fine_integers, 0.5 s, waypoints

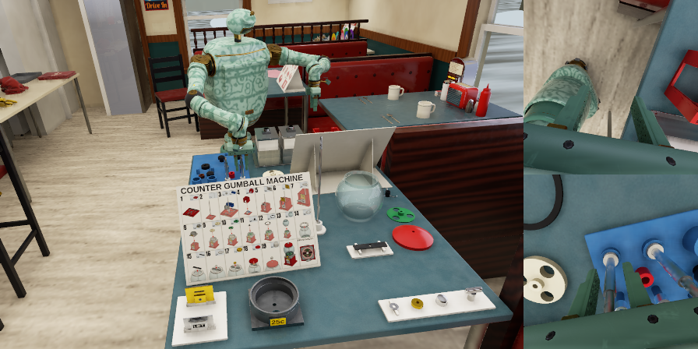R 600 -351 70, 1 1 -100, -49 -87 -1, 32. L 413 265 179, 0 0 -100, 87 -49 0, 56. Base. Camera 1827 -1095 778, -73 51 -46, 59 81 -4
59982,-35077,7011,-30314,7855,-52,3175,41329,26504,17890,-27072,-15870,-53,5578,0,0,0

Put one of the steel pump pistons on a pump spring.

60048,-35052,8114,-30314,7855,-60,0,41316,26494,17889,-27069,-15869,-50,5578,0,2,1
